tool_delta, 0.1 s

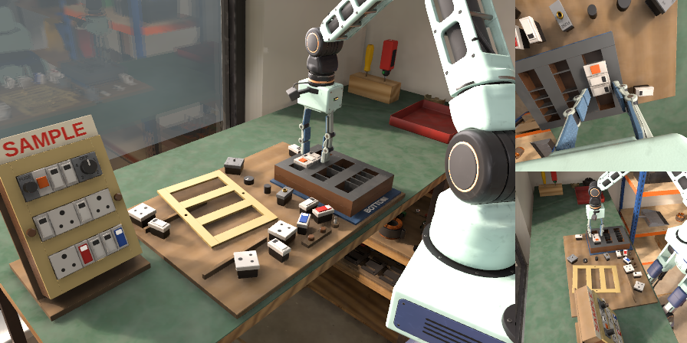R 160 524 1062, 1 100 -1, -71 1 71, 54. Base. Camera 611, 1 49 87, 100 -2 0

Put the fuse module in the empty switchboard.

R499501497 B500500500
